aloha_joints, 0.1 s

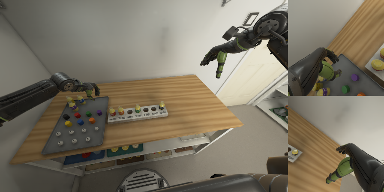R joints 98 75 -66 103 -98 87 -153, 469 -392 1120, 0 0 -100, 100 0 0, 96, tips 15 -12 123, 21 106 124, 4 106 125, -13 107 122, -28 104 102. L joints 82 52 -86 94 67 -55 28, 579 234 915, 2 2 -100, -95 32 -1, 29, tips 15 -25 124, 24 -69 125, 6 -69 125, -10 -41 65, -21 -39 59. Torso joints 388. Base. Camera 102 -13 1359, 69 -11 -71, -15 -99 0
[1.438, 0.914, -1.500, 1.642, 1.172, -0.953, 0.496, 0.31, 0.015, -0.025, 0.124, 0.024, -0.069, 0.125, 0.006, -0.069, 0.125, -0.010, -0.041, 0.065, -0.021, -0.039, 0.059, 1.705, 1.313, -1.154, 1.806, -1.712, 1.523, -2.672, 1.00, 0.015, -0.012, 0.123, 0.021, 0.106, 0.124, 0.004, 0.106, 0.125, -0.013, 0.107, 0.122, -0.028, 0.104, 0.102, 0.388, 0.000, 0.000, 0.000]

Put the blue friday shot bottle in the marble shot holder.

[1.418, 0.926, -1.470, 1.466, 1.312, -0.900, 0.257, 0.31, 0.015, -0.025, 0.124, 0.024, -0.070, 0.125, 0.006, -0.070, 0.125, -0.010, -0.040, 0.065, -0.022, -0.039, 0.060, 1.705, 1.312, -1.154, 1.806, -1.712, 1.523, -2.672, 1.00, 0.015, -0.012, 0.123, 0.021, 0.106, 0.124, 0.004, 0.106, 0.125, -0.013, 0.107, 0.122, -0.028, 0.104, 0.102, 0.388, 0.000, 0.000, 0.000]
